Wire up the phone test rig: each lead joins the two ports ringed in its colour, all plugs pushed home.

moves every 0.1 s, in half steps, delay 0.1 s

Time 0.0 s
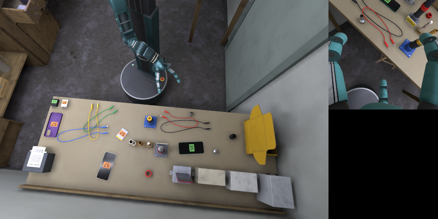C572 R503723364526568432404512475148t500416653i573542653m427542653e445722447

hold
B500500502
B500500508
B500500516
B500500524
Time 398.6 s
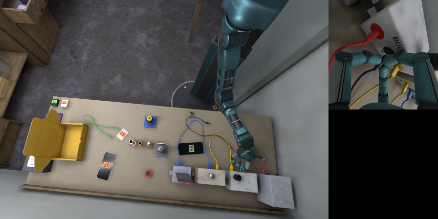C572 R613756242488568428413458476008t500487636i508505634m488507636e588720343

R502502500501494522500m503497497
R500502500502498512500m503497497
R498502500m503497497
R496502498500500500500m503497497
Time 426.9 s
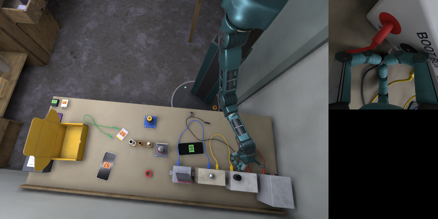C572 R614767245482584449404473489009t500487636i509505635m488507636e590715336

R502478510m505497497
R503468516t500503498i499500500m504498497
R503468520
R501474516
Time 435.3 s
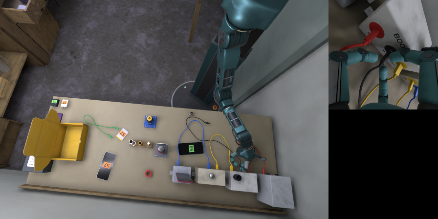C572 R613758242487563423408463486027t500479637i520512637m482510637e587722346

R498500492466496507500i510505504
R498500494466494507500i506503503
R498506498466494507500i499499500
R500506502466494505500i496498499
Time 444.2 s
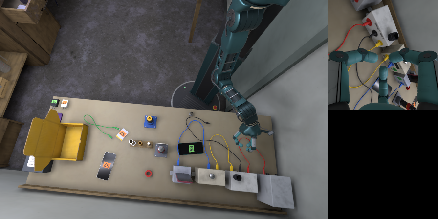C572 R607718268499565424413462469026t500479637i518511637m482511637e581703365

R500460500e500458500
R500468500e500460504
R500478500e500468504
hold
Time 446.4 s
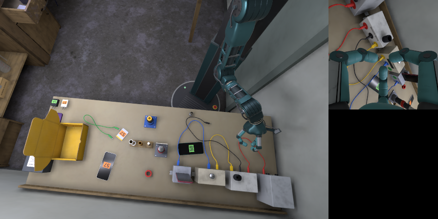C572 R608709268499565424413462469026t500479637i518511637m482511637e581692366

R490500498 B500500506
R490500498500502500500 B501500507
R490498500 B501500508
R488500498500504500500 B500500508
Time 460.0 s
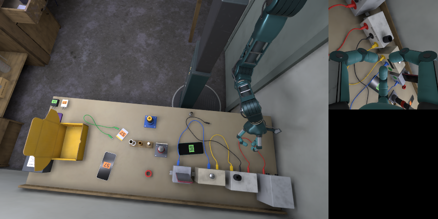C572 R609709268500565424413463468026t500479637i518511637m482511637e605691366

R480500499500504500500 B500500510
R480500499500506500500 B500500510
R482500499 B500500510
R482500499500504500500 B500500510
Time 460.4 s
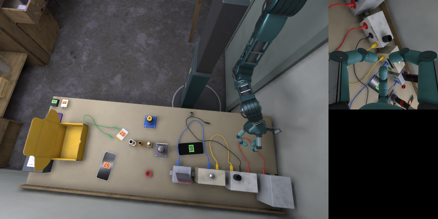C572 R608709268499565424413462469026t500479637i518511637m482511637e605690366

R482500499500504500500 B500500509
R484500499500504500500 B500500508
R484500499500504500500 B501500507
R486500498 B501500507
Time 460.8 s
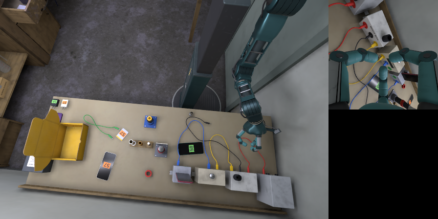C572 R608709268499565424413462469026t500479637i518511637m482511637e605690366

R486500498500504500500 B500500507
R488500498 B500500507
R486500498500504500500 B500500506
R488500498 B500500506
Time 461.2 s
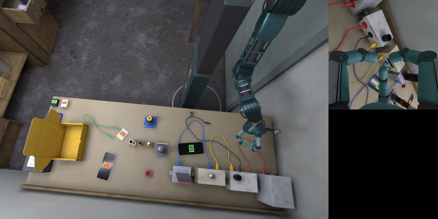C572 R607709268499565424413462469026t500479637i518511637m482511637e605690366

R490500498 B500500505
R492500500500502500500 B500500505
R490500500 B500500504
R490500498500502500500 B500500504
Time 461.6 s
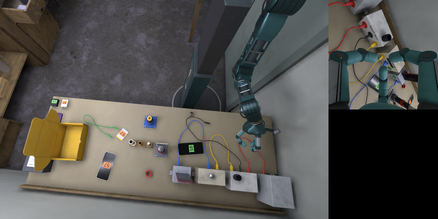C572 R607709268499565424413462469026t500479637i518511637m482511637e605690366

R492498498500502500500 B500500503
R494498500 B500500502
R494500500 B500500502
R496500500500502500500
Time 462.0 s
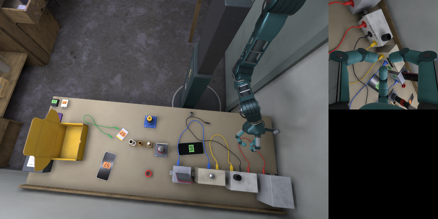C572 R606709268498565424413462469026t500479637i518511637m482511637e605690366

R498500500 B500500501
R498500500
B500500501
R506500500
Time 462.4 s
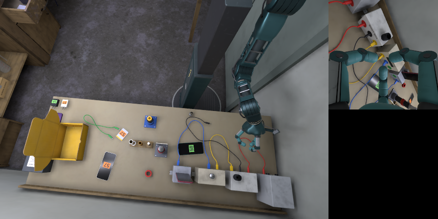C572 R606709268498565424413462470026t500479637i518511637m482511637e605690366

R510500500498498500500
R510500500 B498500500
R508498500 B497500499
R506498500 B497500499
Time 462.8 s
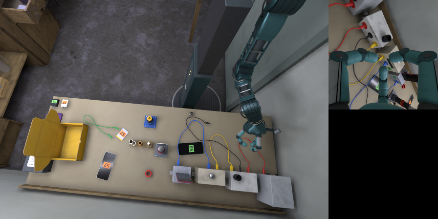C572 R608709268499564424413462469026t500479637i518511637m482511637e605690367

R506500500 B496500500
R508502500 B495500500
R510500500 B494500500
R512500500 B494500500
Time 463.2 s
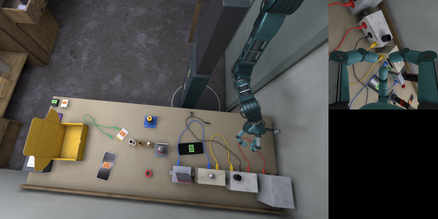C572 R607709268499564424413462469026t500479637i518511637m482511637e604690367

R514500500 B494500500
R516500499 B493500500
R516500499 B492500500
R518500499 B491500500
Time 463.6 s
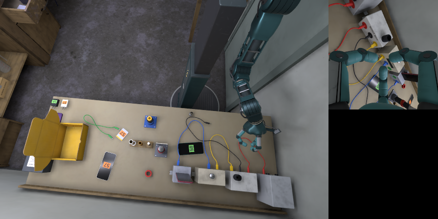C572 R608709268499564424413462469026t500479637i518511637m482511637e602690367

R518500499 B491500500
R518500497 B490500500
R522500497 B489500500
R524500497 B488500500
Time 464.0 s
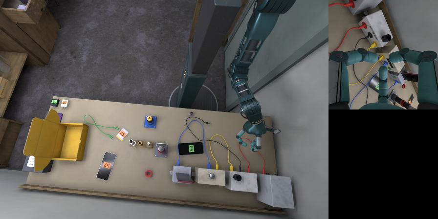C572 R608709268499564424413462469026t500479637i518511637m482511637e600690368

R524500499 B488500500
R524500499 B488500500
R524498499 B488500500
R526500497 B487500500
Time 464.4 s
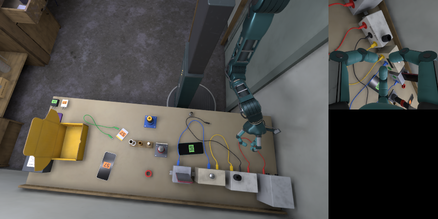C572 R608709268499564424413462469026t500479637i518511637m482511637e596690368

R528500497 B486500500
R530500497 B485500500
R528498497 B485500500
R528500497 B485500500
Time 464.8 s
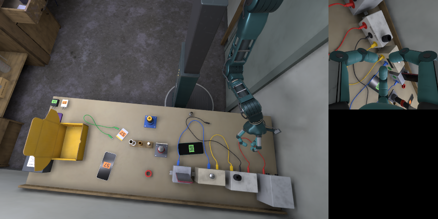C572 R608709268499564424413462469026t500479637i518511637m482511637e592690368

R530500497 B485500500
R532500497 B484500500
R534498499 B484500500
R534498499 B484500500
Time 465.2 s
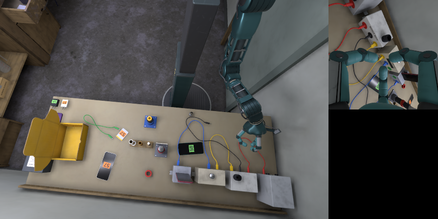C572 R608709268499564424413462469026t500479637i518511637m482511637e587690368

R534500497 B483500500
R534500497 B483500500
R532500497 B483500500
R534500497 B483500500
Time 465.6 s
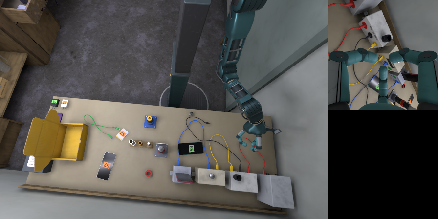C572 R608709268499564424413462469026t500479637i518511637m482511637e583689367

R536500497 B482500500
R536500497 B482500500
R534498497 B482500499
R534498497 B483500499
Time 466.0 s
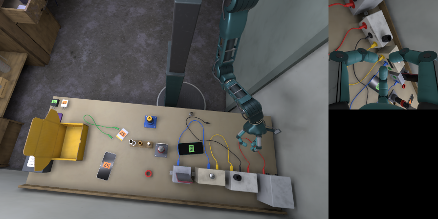C572 R608709268499564424413462469026t500479637i518511637m482511637e578689367

R536500499 B483500500
R536500497 B482500500
R536500497 B482500500
R536500497 B482500500
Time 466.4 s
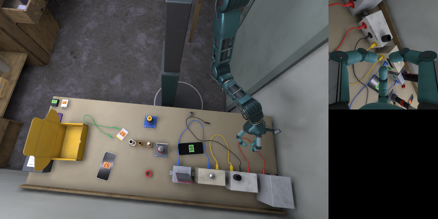C572 R608709268498564424413462470026t500479637i518511637m482511637e573688366

R534500497 B482500500
R534500499 B483500500
R534500499 B483500500
R536500497 B483500500
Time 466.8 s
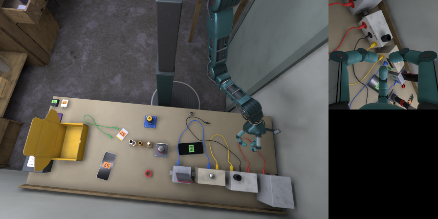C572 R608709268499564424413462469026t500479637i518511637m482511637e569686365

R534500497 B483500500
R532498497 B483500500
R532500497 B484500500
R532500497 B484500500
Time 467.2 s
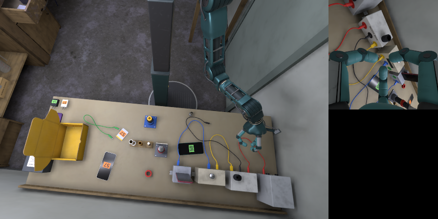C572 R608709268499564424413462469026t500479637i518511637m482511637e565685363

R532500497 B484500500
R532500499 B485500500
R530500499 B485500500
R530498497 B486500500
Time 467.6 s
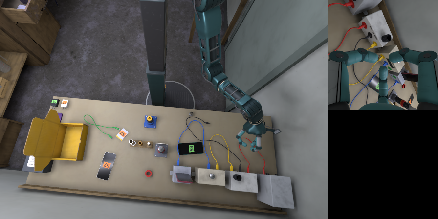C572 R608709268499565424413462469026t500479637i518511637m482511637e562683362

R528498497 B486500500
R526500499 B486500500
R526500499 B486500500
R524500497 B488500500
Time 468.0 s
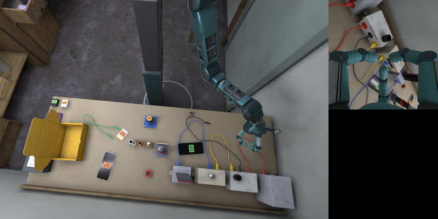C572 R608709268499564424413462469026t500479637i518511637m482511637e559681361

R524500497 B489500500
R524500499 B489500500
R524500499 B489500500
R520500499 B489500500
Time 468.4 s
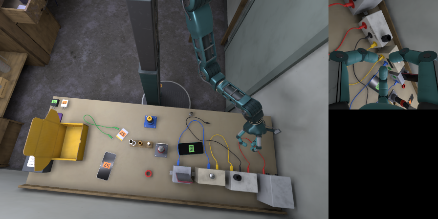C572 R608709268499564424413462469026t500479637i518511637m482511637e557679360

R518500499 B490500500
R516498497 B491500500
R518500497 B492500500
R518502499 B492500500
